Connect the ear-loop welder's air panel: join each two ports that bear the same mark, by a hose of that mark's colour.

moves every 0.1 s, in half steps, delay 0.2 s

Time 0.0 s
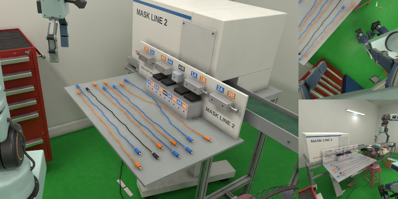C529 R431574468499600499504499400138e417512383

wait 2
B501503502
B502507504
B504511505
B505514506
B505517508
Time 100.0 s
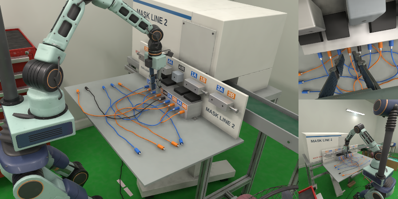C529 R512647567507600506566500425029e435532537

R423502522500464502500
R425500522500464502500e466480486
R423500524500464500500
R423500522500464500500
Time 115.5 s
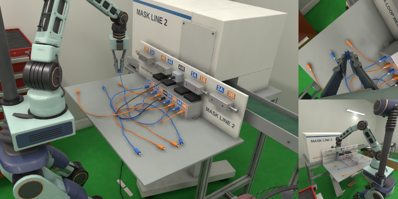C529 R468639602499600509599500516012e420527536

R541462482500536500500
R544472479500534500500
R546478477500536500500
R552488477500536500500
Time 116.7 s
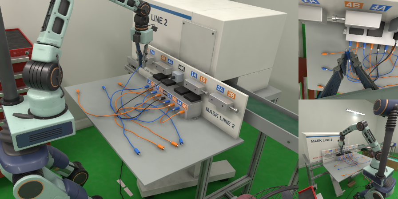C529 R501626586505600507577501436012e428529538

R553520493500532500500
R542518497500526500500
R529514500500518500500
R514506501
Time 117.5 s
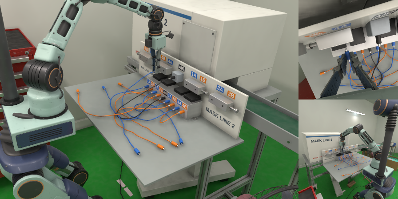C529 R516631584508600505553500415012e435536544

R508500500
R521502498
R526504502
R521502505
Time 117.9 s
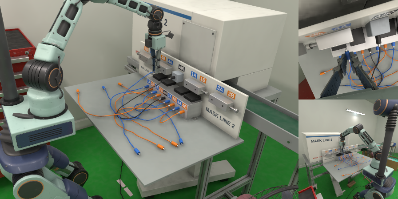C529 R516631584508600504553500415012e435537544

R518498510
R523498515503500497500
R531496519506500493500
R538496525506500491500
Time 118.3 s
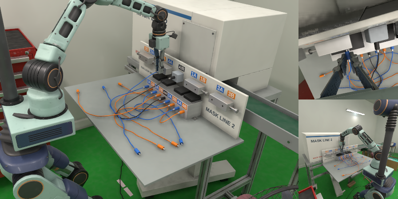C529 R521631585507600504553500415012e440540546

R539494525
hold
R525496516
R514498509506500493500
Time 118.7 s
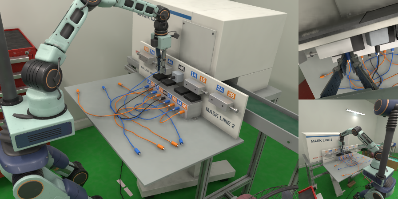C529 R522631586506600503553500415012e442542546

R505498503503500495500
R497500497500500498500
R493500494e487494501
hold
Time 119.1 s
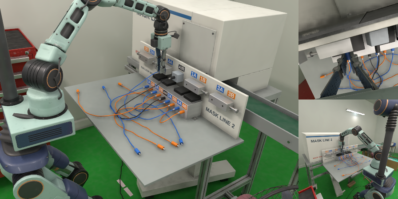C529 R522631586507600504553500415012e441541546

hold
R493500496500500502518
hold
R497500497
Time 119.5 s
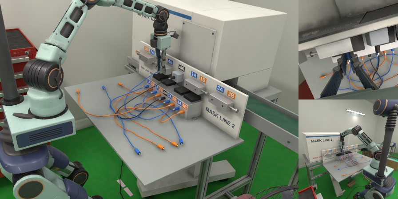C529 R522631586507600505553500415012e440541546

hold
hold
R496484499500498500500
R492460498500492498500
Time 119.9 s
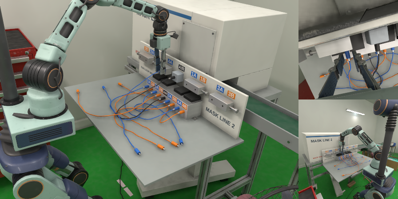C529 R521631585506600504553500415030e440540546

R479452503500482498500
R462464512500470500500
R450482522500464500500
R445494525500464500500
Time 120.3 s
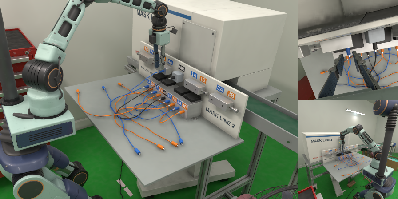C529 R518624585507600505562500421030e436535542

R445498527500462500500
R447500527500462500500
R447500527500464500500
R444500529500464500500
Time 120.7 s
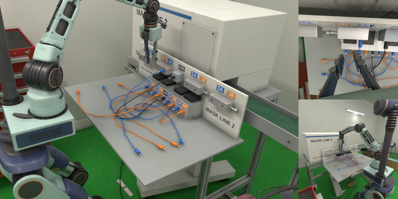C529 R508622590506600507579500439030e432532540

R445500527498464500500
R445500527500462502500e480494500
R447504527500462502500e484496500
R451506526500464500500
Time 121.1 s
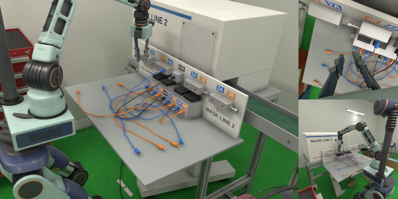C529 R494622597503600508595499467030e426529538

R454512523500464500500
R456520521500462500500
R461528520500462500500
R467534517500464500500
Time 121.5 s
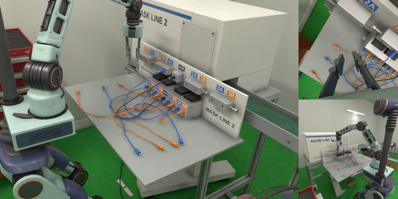C529 R484624602501600509600500495030e424528538

R472544516500464500500
R474552515500462500500
R477554511500462500500
R479556510500464500500
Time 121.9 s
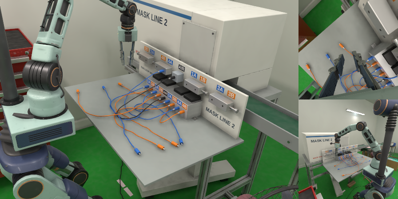C529 R476633606498600508597500524030e425530540

R481558510500464500500
R481556512502464500500e507520522
R483546511502470500500
R488532506500480500500
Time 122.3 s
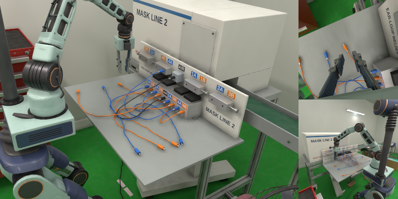C529 R472645609496600507586500551030e427534544

R493520503500488500500
hold
hold
R500498500500500500500
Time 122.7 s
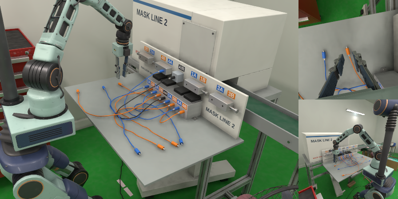C529 R469652610495600507578500562030e428536546

hold
R500504500
R500518500
R500534498
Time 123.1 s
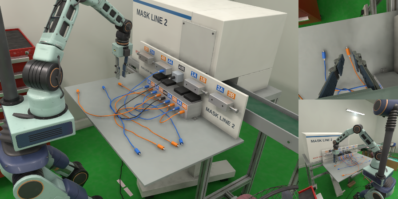C529 R469652610495600507578500562030e428536546

R500544500
R500544500
R500538500
R500526500
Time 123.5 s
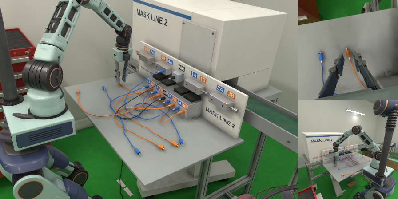C529 R469661610495600506578500562030e430539549

R500514500
hold
R500500500500500500470
hold
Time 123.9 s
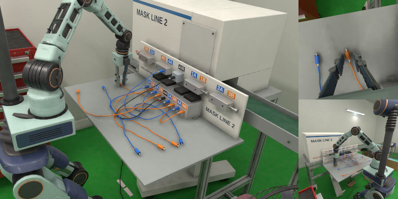C529 R469664610495600507578500562030e431541551

hold
hold
hold
hold
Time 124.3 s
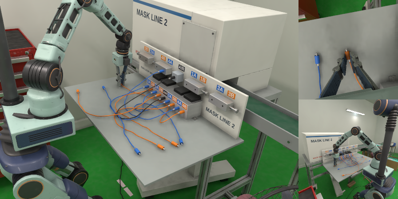C529 R469664610495600507578500562013e431541551

hold
hold
R500474498500508500500
R502448498500516500500
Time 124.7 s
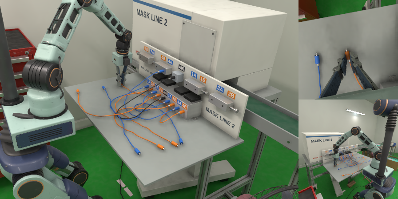C529 R469664610495600507578500562012e431541551

R505436497500526500500
R509438496500534500500
R514442493500536500500
R517446489500536500500
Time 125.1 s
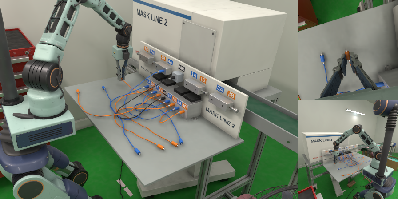C529 R471652609496600508589500546012e427535546

R516450491500538502500e482486488
R516452491500538502500
R516452491498536500500
R517450489498536500500
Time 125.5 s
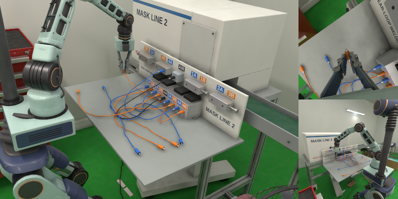C529 R474641607498600509598500520012e424532542

R518454492500536500500
R521458490500536500500
R523466487500538500500
R528472486500536500500
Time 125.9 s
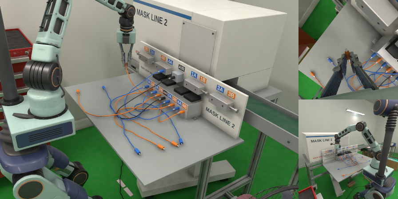C529 R478630605501600509600500491012e421529540

R534478485500536500500
R536486484500536500500
R541496482500536500500
R545500481500538500500
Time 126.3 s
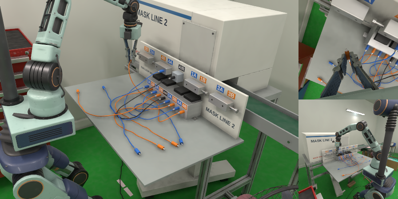C529 R485625602503600508593500464012e422529539

R548504480500538500500e509512516
R546506479500536500500
R544506485500536500500
R545510490500536500500
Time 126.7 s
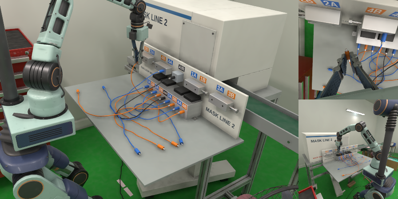C529 R494626598505600507581500442012e424531541

R544516495500534500500
R540520503500532498500
R532518505500526498500
R521512505500518500500
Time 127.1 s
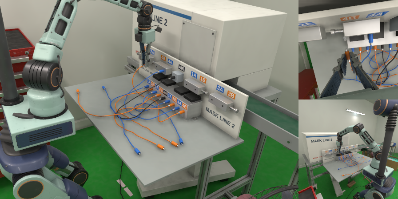C529 R504628596506600506563500422012e428535545

R512506503500508500500
hold
hold
hold
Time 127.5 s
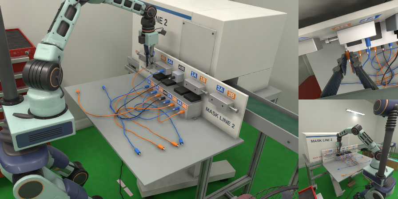C529 R508631597507600505554500416012e431539549

R513500499
R525502497
R526502502
R519502508
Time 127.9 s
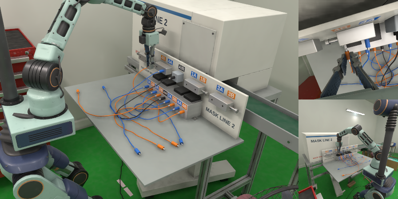C529 R510631597507600505554500416012e433540549

R520500513500502498500
R525496516503502495500
R533494520506500493500
R539494525506500491500
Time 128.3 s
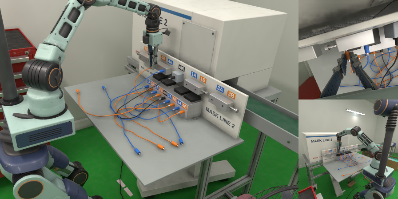C529 R513631598507600504553500415012e436543550

R536494522506500491500
R531494519
R522496513506500491500
R511496507506500493500
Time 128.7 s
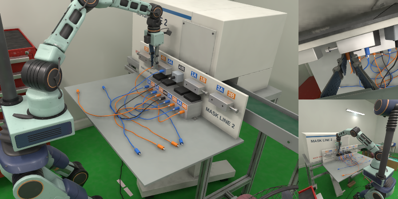C529 R514631599506600503553500415012e438545551

R502498500503500497500e484490498
R495500495500500498500
R493500494
hold
